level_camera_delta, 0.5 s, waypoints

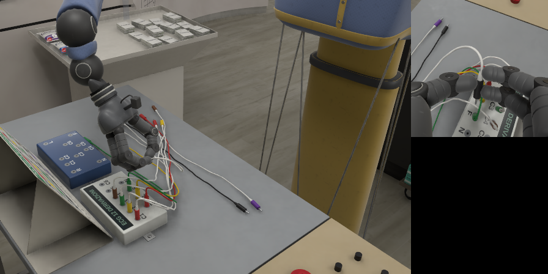R -117 676 935, 55 79 -28, -47 1 -88, 5, tips 0 -15 158, 15 12 160, -15 13 160. Base. Camera 836, 2 54 84, 100 -3 0

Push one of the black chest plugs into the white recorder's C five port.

R419499518469559469495t500502499i500498499m500498499 B500500500
